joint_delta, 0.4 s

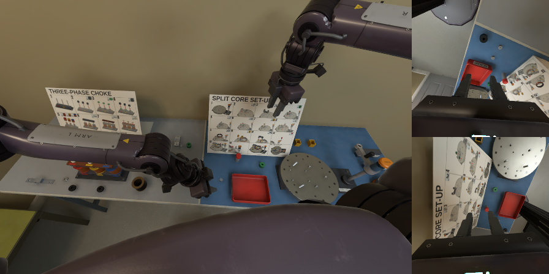R joints 135 61 -132 104 -84 19 37, 456 -354 313, 0 0 -100, -100 0 0, 33. L joints 91 22 -113 124 -41 -15 93, 294 -80 164, 0 -48 -88, 100 -1 0, 40. Torso joints 872. Base. Camera 126 -17 712, 55 -14 -82, -24 -97 0

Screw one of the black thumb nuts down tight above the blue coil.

R501501499500500500499500 L513407485422420562467500
